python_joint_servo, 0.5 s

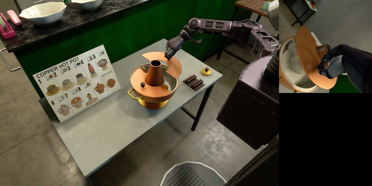R joints 76 50 -84 77 132 -57 -89, 548 -154 1036, 23 25 -94, -8 97 24, 17, tips 13 24 104, 20 53 105, 5 54 105, -9 36 47, -18 35 42. Torso joints 760. Base. Camera -7 513 1694, 51 -42 -75, -63 -78 0
arm.servo_j([1.324, 0.880, -1.472, 1.352, 2.298, -0.991, -1.556])
arm.gripper.move(0.017)
arm.move_thumb(0.013, 0.024, 0.104)
arm.move_index(0.020, 0.053, 0.105)
arm.move_middle(0.005, 0.054, 0.105)
arm.move_ring(-0.009, 0.036, 0.047)
arm.move_little(-0.018, 0.035, 0.042)
torso.move(0.760)
base.move(0.000, 0.000, 0.000)

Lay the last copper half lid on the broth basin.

arm.servo_j([1.172, 0.816, -1.432, 1.234, 2.294, -0.959, -1.699])
arm.gripper.move(0.002)
arm.move_thumb(0.015, 0.040, 0.099)
arm.move_index(0.019, 0.046, 0.103)
arm.move_middle(0.005, 0.047, 0.102)
